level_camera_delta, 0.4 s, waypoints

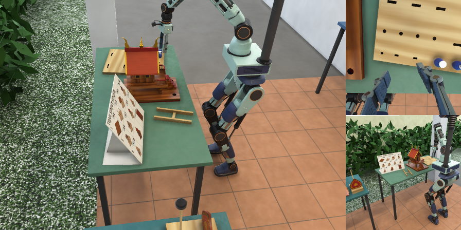R -32 1004 1972, -10 99 -5, -40 1 92, 64. Base. Camera 1903, 2 63 78, 100 -4 0

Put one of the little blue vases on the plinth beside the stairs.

R478554617507488490500 B500500500
